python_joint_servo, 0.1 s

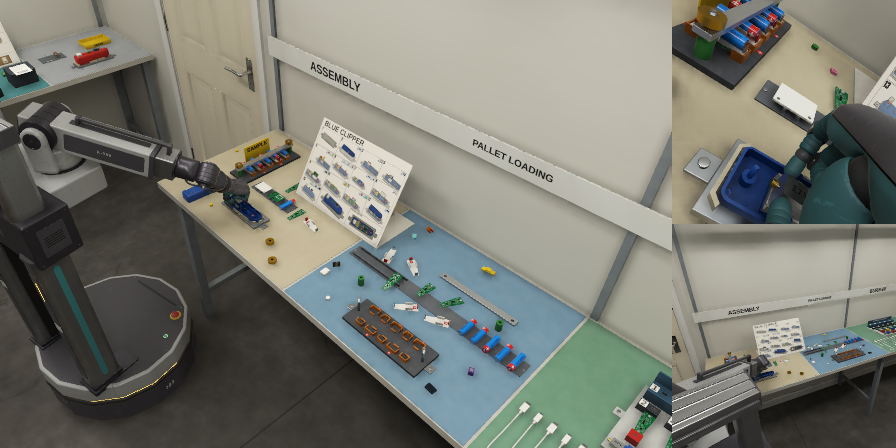R joints 61 74 41 39 -58 -61, 411 -420 841, 4 14 -99, 97 -23 1, 2, tips 17 31 104, 18 65 105, 7 32 70, -8 29 64, -17 31 57. Torso joints 682. Base. Camera -644 -1646 2065, 61 45 -65, 59 -81 -1
arm.servo_j([1.066, 1.286, 0.041, 0.674, -1.011, -1.072])
arm.gripper.move(0.002)
arm.move_thumb(0.017, 0.031, 0.104)
arm.move_index(0.018, 0.065, 0.105)
arm.move_middle(0.007, 0.032, 0.070)
arm.move_ring(-0.008, 0.029, 0.064)
arm.move_little(-0.017, 0.031, 0.057)
torso.move(0.682)
base.move(0.000, 0.000, 0.000)

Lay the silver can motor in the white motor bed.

arm.gripper.move(0.000)
arm.move_thumb(0.016, 0.031, 0.104)
arm.move_index(0.017, 0.065, 0.105)
arm.move_ring(-0.008, 0.029, 0.063)
arm.move_little(-0.017, 0.031, 0.058)
